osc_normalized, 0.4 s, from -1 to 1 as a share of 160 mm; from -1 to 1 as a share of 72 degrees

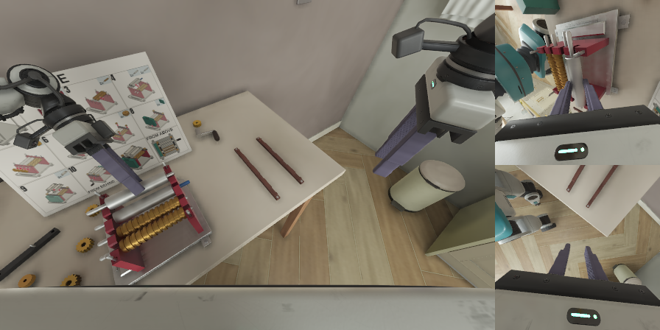R 360 -269 218, 0 -1 -100, 88 -48 0, 37. L 358 264 120, -40 -53 -75, 63 43 -64, 30. Base. Head 0 53. Camera 144 0 492, 60 0 -80, 0 -100 0

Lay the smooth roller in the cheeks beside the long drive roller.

[0.000, 0.000, 0.000, 0.000, 0.000, 0.000, 0.42, 0.000, 0.001, -0.115, 0.000, 0.000, 0.000, 1.00, 0.000, 0.000, 0.000, 0.000, 0.000]
